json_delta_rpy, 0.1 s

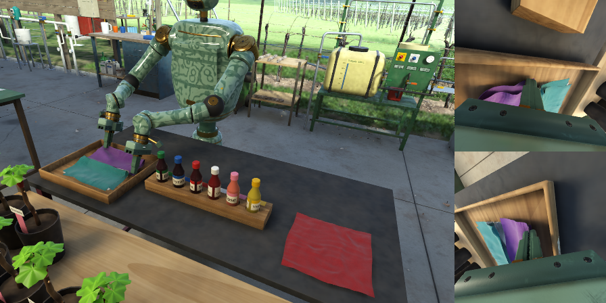R 534 -180 44, 41 7 -91, -90 -14 -42, 2. L 581 57 24, 42 6 -90, 90 12 43, 0. Base. Camera 1207 890 666, -75 -46 -48, -55 83 5

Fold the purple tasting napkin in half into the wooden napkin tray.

{"right": {"grip": 0.00}}
